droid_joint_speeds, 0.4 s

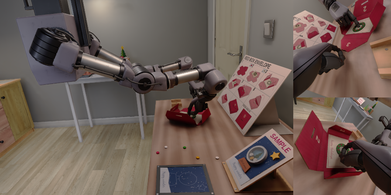R joints 54 -15 38 24 -99 -95, 591 -40 15, -1 -8 -100, -36 93 -7, 0, tips 33 78 95, 26 110 121, 5 40 64, -11 38 58, -27 37 54. L joints 47 5 51 43 -86 -74, 656 201 14, 5 -6 -100, -30 95 -8, 0, tips 33 -78 94, 26 -110 122, 5 -40 64, -11 -37 59, -27 -36 55. Torso joints 490. Base. Camera 315 -911 456, 3 94 -33, 99 -7 -10

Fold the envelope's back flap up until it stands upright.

[0.00, 0.00, 0.01, 0.00, 0.00, 0.00, 1.00, 0.000, 0.000, 0.000, 0.000, 0.000, 0.000, 0.000, 0.000, 0.000, 0.000, 0.000, 0.000, 0.000, 0.000, 0.000, -0.06, -0.02, 0.03, -0.02, 0.05, 0.01, 1.00, 0.000, 0.000, 0.000, 0.000, 0.000, 0.000, 0.000, 0.000, 0.000, 0.000, 0.000, 0.000, 0.000, 0.000, 0.000, 0.000, 0.000, 0.000, 0.000]
